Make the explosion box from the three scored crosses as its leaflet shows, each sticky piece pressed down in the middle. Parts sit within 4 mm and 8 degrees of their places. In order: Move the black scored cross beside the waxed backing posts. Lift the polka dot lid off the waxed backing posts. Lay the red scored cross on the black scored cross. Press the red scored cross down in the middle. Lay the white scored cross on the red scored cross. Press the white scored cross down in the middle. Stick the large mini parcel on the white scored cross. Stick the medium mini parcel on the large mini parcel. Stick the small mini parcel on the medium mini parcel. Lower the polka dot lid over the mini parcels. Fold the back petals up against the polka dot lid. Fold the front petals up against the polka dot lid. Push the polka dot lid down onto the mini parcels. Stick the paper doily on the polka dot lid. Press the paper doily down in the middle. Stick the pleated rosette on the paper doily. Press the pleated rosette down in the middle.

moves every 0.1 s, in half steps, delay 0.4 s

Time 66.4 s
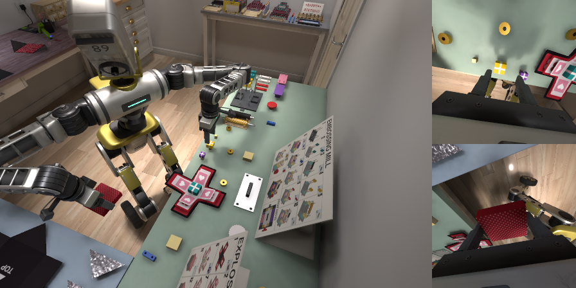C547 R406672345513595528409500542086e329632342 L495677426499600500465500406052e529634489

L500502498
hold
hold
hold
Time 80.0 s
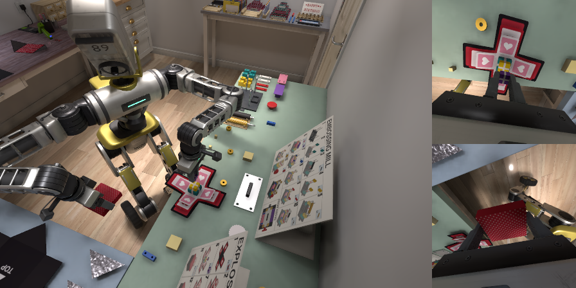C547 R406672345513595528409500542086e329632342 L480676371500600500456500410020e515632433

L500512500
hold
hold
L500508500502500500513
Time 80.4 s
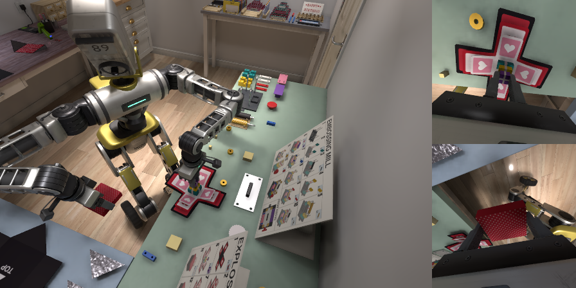C547 R406672345513595528409500542086e329632342 L481683371500600500456500410020e516635434

hold
hold
hold
hold
L500498500
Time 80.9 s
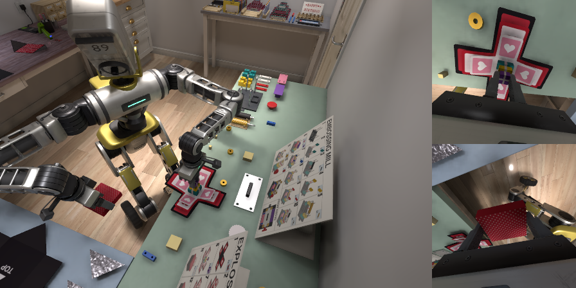C547 R406672345513595528409500542086e329632342 L481684371500600500456500410033e515636434

L500488500
L500472500
L500456500
L500446500
L500444500
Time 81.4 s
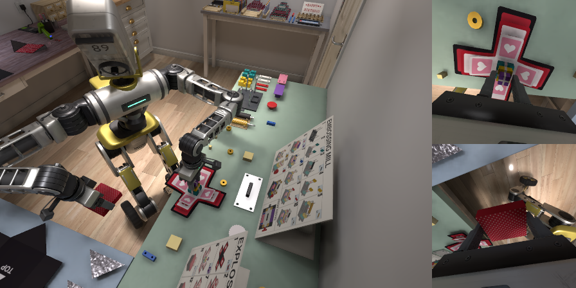C547 R406672345513595528409500542086e329632342 L481683371500600500456500410033e516635433

L500448500
L500464500
L500484500
hold
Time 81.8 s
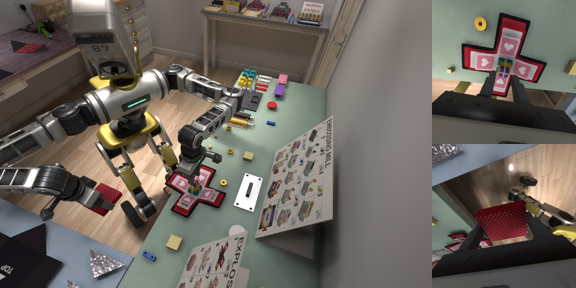C547 R406672345513595528409500542086e329632342 L481673371500600500456500410033e515630433

hold
R524500501509500496500 L503504507500490502467
R553500502516500491500 L506506513499482504500
R577500502525500488500 L509506518497474507500
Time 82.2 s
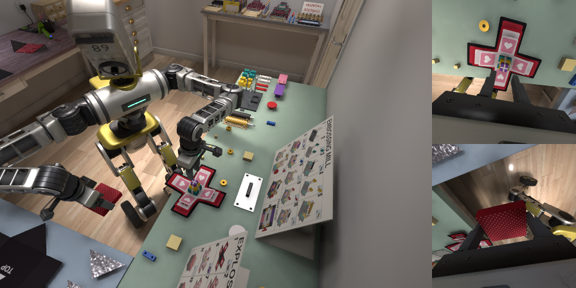C547 R406672345513595528409500542086e329632342 L481668371500600500456500410033e515628433

R589500503529500487500e564502463 L510506522496468509500
R595498502531502486500e570506465 L510508524496466509500
R595498502532502484500e569510470 L510508524496466509500
R595500502532502484500 L512508525498464508500
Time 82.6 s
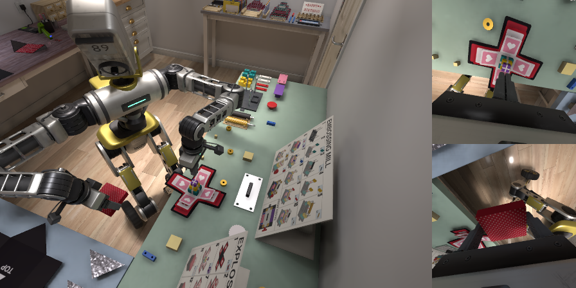C547 R416672345518591538409500542086e336633338 L482669373497600499467498406000e517629436

R596500500530502483500 L512506525498464508500
R596504500529502485500 L510510524498466510500
R596510500531500486500 L510510524496466509500
R594516500532500484500 L510508522496466509500
